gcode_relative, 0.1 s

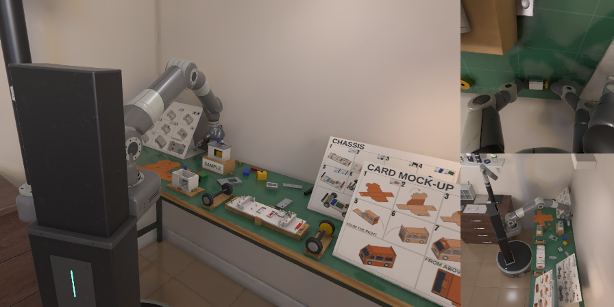R 797 -135 24, 19 -8 -98, 38 93 0, 55, tips 0 -40 176, 30 125 157, 0 38 178, -30 125 157. Base. Camera -641 -450 539, 93 15 -33, 19 -98 7

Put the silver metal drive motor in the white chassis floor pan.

G91 G1 X0.0 Y0.0 Z0.0 A0.0 B0.0 C0.0 S47.6
M100 (thumb) 0.0 2.3 0.0
M100 (middle) 0.0 -2.1 -0.1
